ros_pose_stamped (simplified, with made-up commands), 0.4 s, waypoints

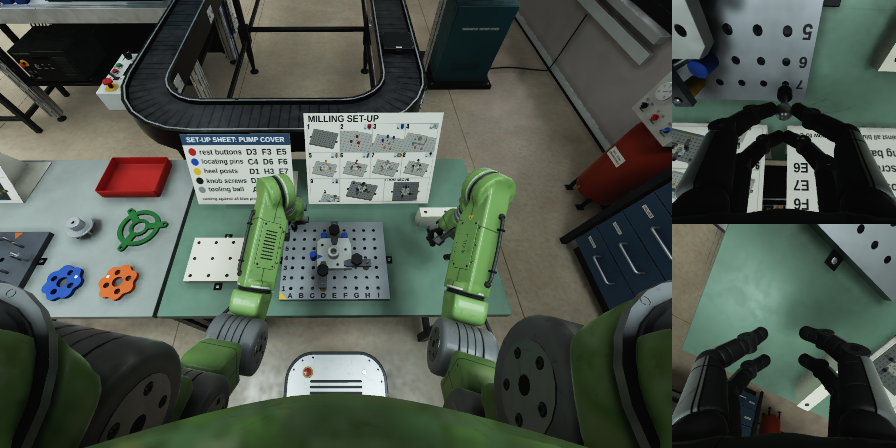R 430 -301 121, 0 0 -100, 80 60 0, 34, tips 19 -25 146, 18 25 146, -18 25 146, -18 -25 147. L 547 132 87, 34 0 -94, -1 100 0, 14, tips 19 15 146, 18 -15 146, -18 -5 145, -18 5 146. Base. Head 0 60. Camera 100 -1 816, 50 0 -87, 0 -100 0
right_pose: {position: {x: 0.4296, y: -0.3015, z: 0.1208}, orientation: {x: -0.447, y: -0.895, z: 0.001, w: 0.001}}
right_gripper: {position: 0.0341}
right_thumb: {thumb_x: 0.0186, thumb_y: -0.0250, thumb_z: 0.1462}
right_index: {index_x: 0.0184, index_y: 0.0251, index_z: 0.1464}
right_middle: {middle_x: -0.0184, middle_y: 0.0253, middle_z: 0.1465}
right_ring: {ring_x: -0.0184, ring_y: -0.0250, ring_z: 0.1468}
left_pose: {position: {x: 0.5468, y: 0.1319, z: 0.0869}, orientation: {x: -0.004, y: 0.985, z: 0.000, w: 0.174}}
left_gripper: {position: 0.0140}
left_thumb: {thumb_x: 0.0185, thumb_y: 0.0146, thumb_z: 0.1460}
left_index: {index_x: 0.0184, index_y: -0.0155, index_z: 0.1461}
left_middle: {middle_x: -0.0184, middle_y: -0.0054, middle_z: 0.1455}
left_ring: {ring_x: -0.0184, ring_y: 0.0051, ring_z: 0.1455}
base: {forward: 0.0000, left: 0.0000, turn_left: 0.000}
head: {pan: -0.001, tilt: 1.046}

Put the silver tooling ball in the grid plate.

right_pose: {position: {x: 0.4296, y: -0.3013, z: 0.1208}, orientation: {x: -0.447, y: -0.895, z: 0.001, w: 0.001}}
right_gripper: {position: 0.0345}
right_thumb: {thumb_x: 0.0186, thumb_y: -0.0249, thumb_z: 0.1462}
right_index: {index_x: 0.0184, index_y: 0.0266, index_z: 0.1462}
right_middle: {middle_x: -0.0184, middle_y: 0.0260, middle_z: 0.1464}
right_ring: {ring_x: -0.0184, ring_y: -0.0246, ring_z: 0.1469}
left_pose: {position: {x: 0.5468, y: 0.1325, z: 0.0822}, orientation: {x: -0.001, y: 0.985, z: -0.002, w: 0.172}}
left_gripper: {position: 0.0000}
left_thumb: {thumb_x: 0.0185, thumb_y: 0.0017, thumb_z: 0.1405}
left_index: {index_x: 0.0184, index_y: 0.0042, index_z: 0.1377}
left_middle: {middle_x: -0.0184, middle_y: 0.0115, middle_z: 0.1363}
left_ring: {ring_x: -0.0184, ring_y: -0.0117, ring_z: 0.1363}
base: {forward: 0.0005, left: -0.0002, turn_left: 0.000}
head: {pan: -0.001, tilt: 1.045}
